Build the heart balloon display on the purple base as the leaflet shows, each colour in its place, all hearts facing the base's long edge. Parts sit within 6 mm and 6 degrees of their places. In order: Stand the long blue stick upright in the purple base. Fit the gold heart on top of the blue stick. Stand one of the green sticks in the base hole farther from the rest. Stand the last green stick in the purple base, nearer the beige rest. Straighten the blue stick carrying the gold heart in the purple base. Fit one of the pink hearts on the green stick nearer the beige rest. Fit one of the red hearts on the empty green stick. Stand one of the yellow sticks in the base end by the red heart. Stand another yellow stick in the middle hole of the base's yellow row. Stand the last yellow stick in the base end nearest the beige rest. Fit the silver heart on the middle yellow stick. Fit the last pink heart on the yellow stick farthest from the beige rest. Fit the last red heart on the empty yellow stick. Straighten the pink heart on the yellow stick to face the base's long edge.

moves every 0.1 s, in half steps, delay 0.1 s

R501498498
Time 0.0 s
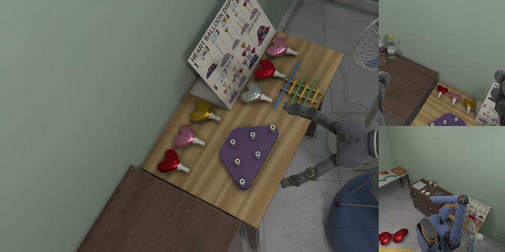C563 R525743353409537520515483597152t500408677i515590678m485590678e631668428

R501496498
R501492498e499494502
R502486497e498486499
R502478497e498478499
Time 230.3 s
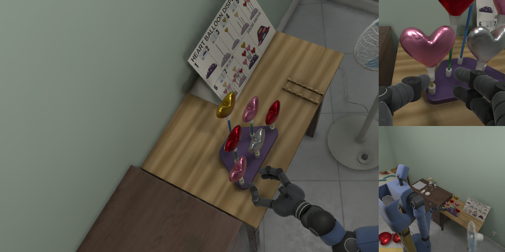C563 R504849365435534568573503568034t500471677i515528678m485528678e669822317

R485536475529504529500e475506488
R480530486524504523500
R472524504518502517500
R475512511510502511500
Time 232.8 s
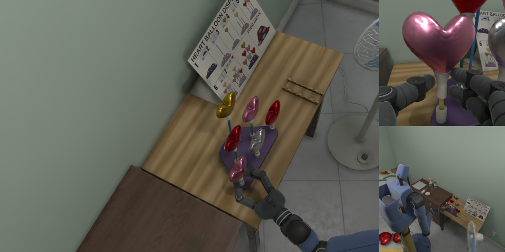C563 R490857372435509576576504565018t500480677i515521678m485519679e651824316

Rt500501500i500499500m500494500
Rt500506497i500495498m500496498
Rt500517493i500487495m500488495
Rt500527487i500479492m500482492
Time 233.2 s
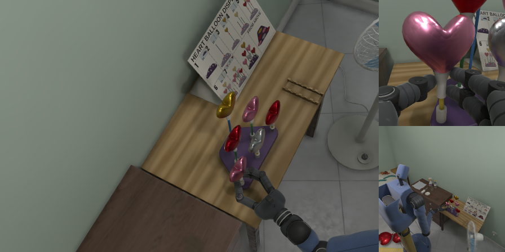C563 R490857372435509576576504565014t500482677i515520678m485516678e651824316

Rt500529485i500477490m500479490
hold
Rt500527486i500476490m500479490
hold
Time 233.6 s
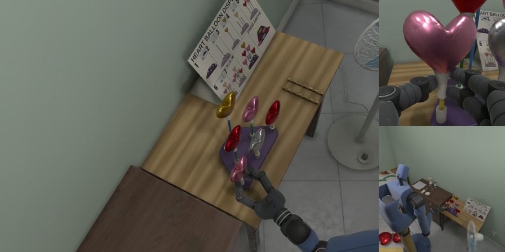C563 R490857372435509576576504565012t500484676i515520678m485516678e651824316

hold
hold
R502498497
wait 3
R502500497502498501500
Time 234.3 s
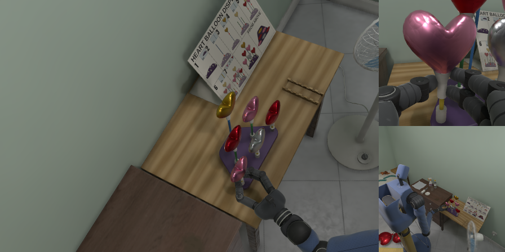C563 R491857372435509576576504565012t500484676i515520678m485516678e652824316

R506500494504494505500
R506500494506494506500
hold
hold
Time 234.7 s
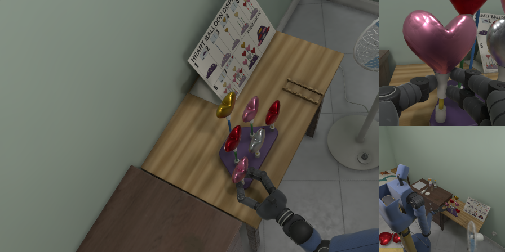C563 R491857372433505574574504567012t500484676i515520678m485516678e653824318

hold
Rt500514494i500488496m500489496
R502498497t500499500i500499500m500499500
Rt500499500i500501500m500501500
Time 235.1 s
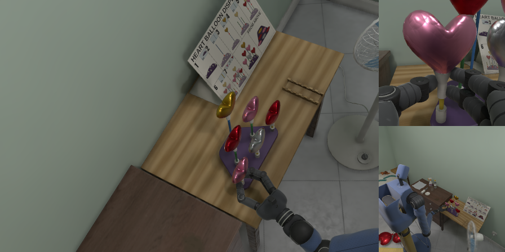C563 R491857372433505574574504567012t500483676i515520678m485516678e653824318

Rt500498500i500503500m500503500
Rt500498500i500504500m500504500
Rt500492500i500508500m500509500
Rt500490500m500509500
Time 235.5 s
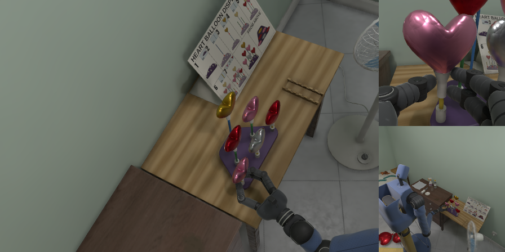C563 R491857372433505574574504567019t500480677i515523678m485519678e654824318

Rt500493500i500503500
hold
Rt500499500
R503498495
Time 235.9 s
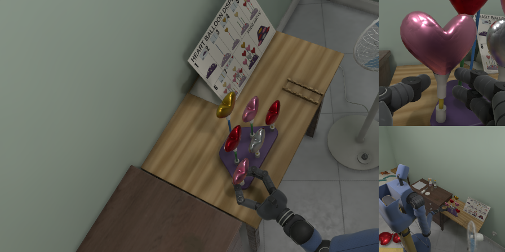C563 R491857372433505574574504567034t500471677i515528678m485527678e654824318

R509498489
R517498480
R523498472
R528498468
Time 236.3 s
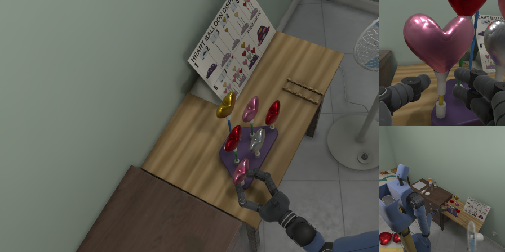C563 R494857369433505574574504567034t500471677i515528678m485528678e657824316

R530496464e524498498
R524498470e520498502
Re510498503
R500498496
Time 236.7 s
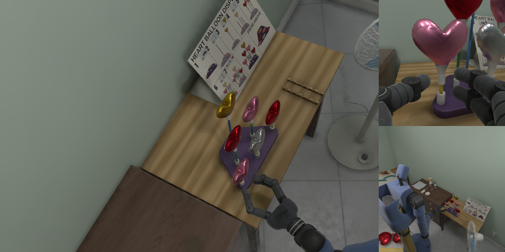C563 R499857363433505574574504567034t500471677i515528678m485528678e661824314

hold
hold
R486502512505502503500
R470504527510506506500
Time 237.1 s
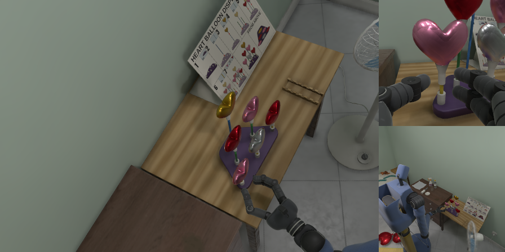C563 R498857364433503574574504567034t500471677i515528678m485528678e659824314

R465502533509506505500
R470500527
R482498522
R491498511
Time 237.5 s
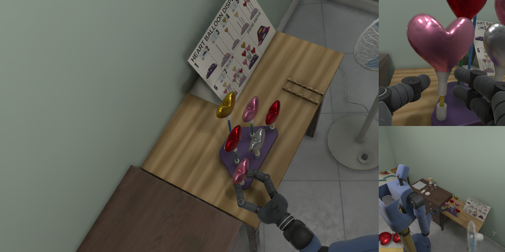C563 R492857371435499576576503565034t500471677i515528678m485528678e651825314

hold
hold
hold
Rt500505500i500494500m500495500
hold
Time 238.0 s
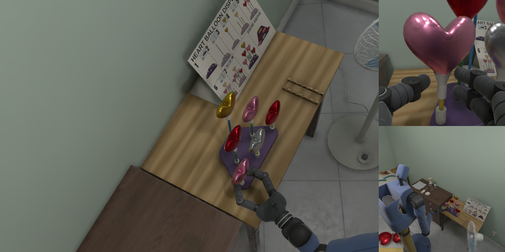C563 R491857371435499576576503565034t500471677i515528678m485528678e650825315

Rt500505500i500494500m500495500
Rt500505500i500494500m500495500
Rt500505500i500494500m500495500
Rt500505500i500494500m500495500
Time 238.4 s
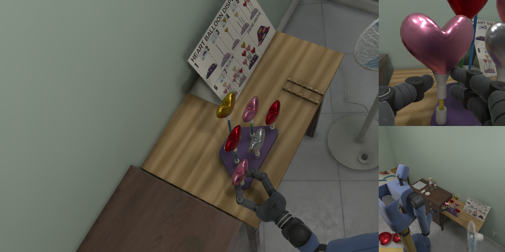C563 R491857371435499576576503565021t500478677i515520678m485521678e650825315

Rt500501500i500499500m500495500
Rm500495500
Rm500495500
Rt500506498i500494498m500497499
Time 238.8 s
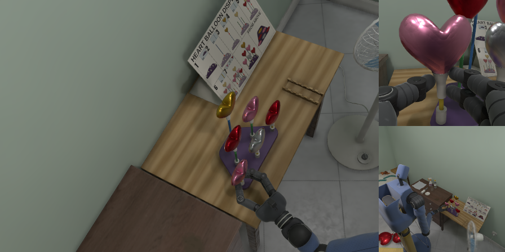C563 R491857371435499576576503565017t500478677i515519679m485516679e650825315

Rt500517493i500485494m500489495
Rt500526488i500478491m500482492
Rt500529486i500476490m500479490
Ri500476490
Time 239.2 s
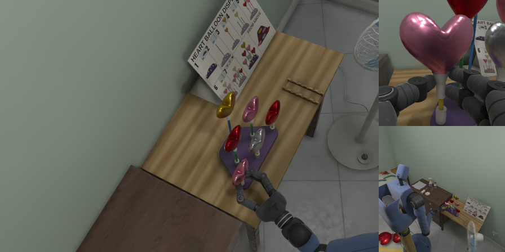C563 R491857371435499576576503565013t500481676i515518678m485515678e650825315

Rt500527487
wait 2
R501498498497498498500
R501498503490496497500
R500496504488496497500
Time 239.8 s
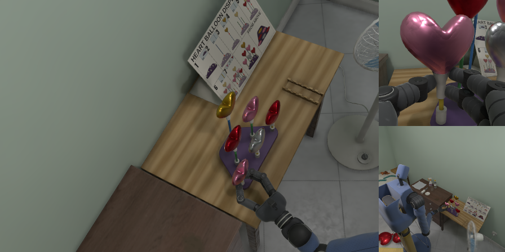C563 R491857372434501575575504566012t500481676i515518678m485514677e652824316

hold
hold
hold
Rt500519491i500483493m500486494
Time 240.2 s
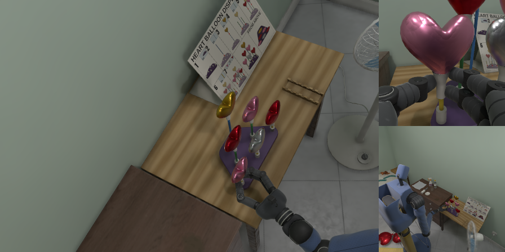C563 R491857372433505574575506566012t500481676i515518678m485514677e653824316

Rt500506498i500495499m500496499
Rt500499500i500501500m500501500
Rt500498500i500502500m500502500
Rt500497500i500503500m500503500
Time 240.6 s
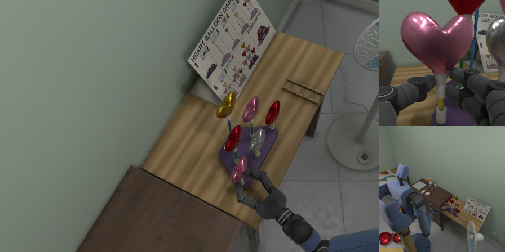C563 R491857372433505574575506566016t500479676i515520679m485516678e653824317

Rt500496500i500504500m500505500
Rt500491500i500508500m500511500
Rt500494500
Ri500504499
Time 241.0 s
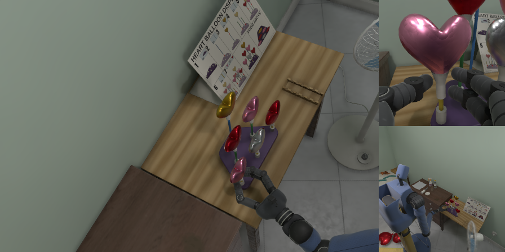C563 R491857372433505574575506566031t500472677i515526679m485525678e653824317

hold
R502500497
R506498490
R512498484e506498506
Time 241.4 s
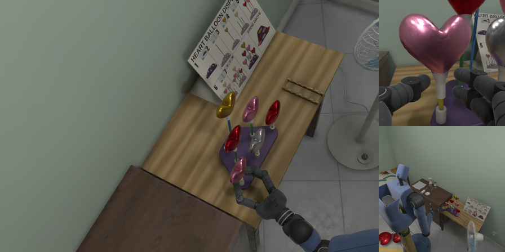C563 R491857372433505574575506566034t500471676i515527678m485527678e653824316

R520498474
R527498470
R530496464
R526494467
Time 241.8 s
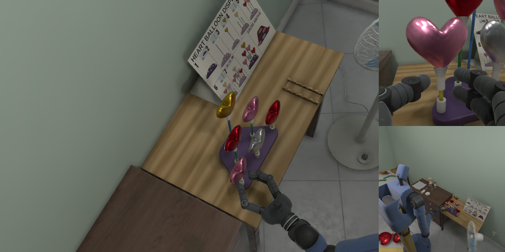C563 R496856366433505574575506566034t500471676i515527678m485527678e658824314

R517498480
R505498491
hold
hold
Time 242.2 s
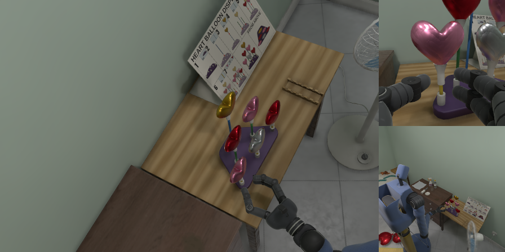C563 R498856364433505574575506566034t500471676i515527678m485527678e660824312

R523490481499498497500t500494500i500506500m500505500e525496512
R546478469498496496500t500486500i500514500m500514500e554490518
R560454489497494494500t500479500i500522500m500522500
R557428522497492494500t500475500i500526500m500526500
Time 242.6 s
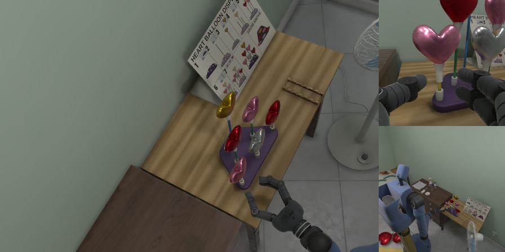C563 R506852361432509573573505568057t500459677i515539678m485539678e669822315

R556416540495490493500t500479500i500522500m500522500
R553414540495488493500e583462588
R556414535493488491500i500506500e582454594
R558412532492486493500e582448597
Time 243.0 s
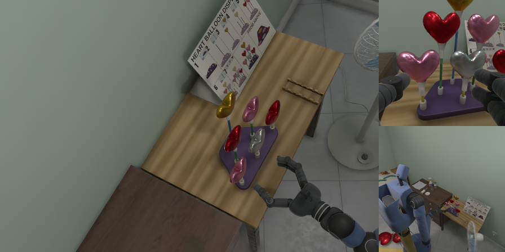C563 R517834369427516567568504573099t500439677i515560678m485560678e687815330

R559412525494486494500e586438599
R559412525497484494500
R557416529497484494500
R554424530500486493500
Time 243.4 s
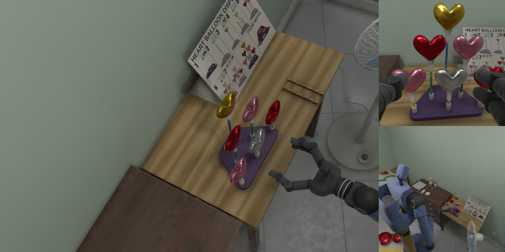C563 R530817375421523557559504580100t500438677i515560678m485560678e704801349

R548436526502486492500
R537450517504486493500
R520472509e528438574
Re510468543
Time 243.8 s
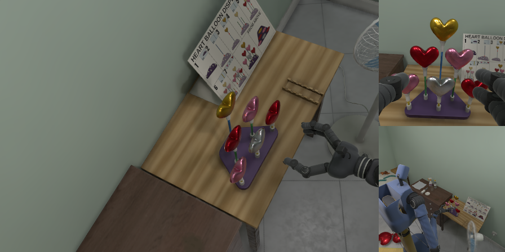C563 R537807380418526551552500585100t500438677i515560678m485560678e714787365

R500498496
hold
hold
hold
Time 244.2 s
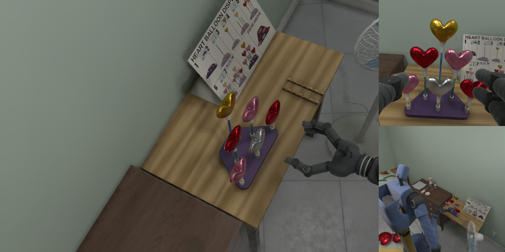C563 R537806379418526551553500585100t500438677i515560678m485560678e714787365

hold
hold
hold
hold
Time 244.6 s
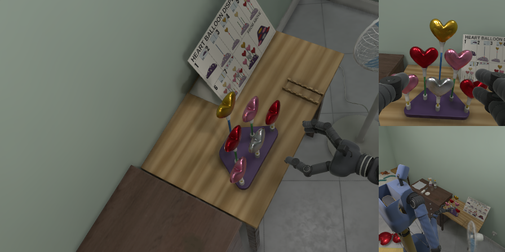C563 R537806380418526551553500585100t500438677i515560678m485560678e714787365

hold
hold
hold
hold
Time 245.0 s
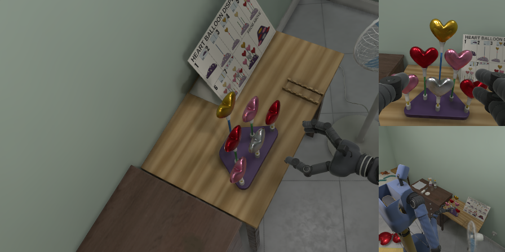C563 R537806380418526551553500585100t500438677i515560678m485560678e714787365

done
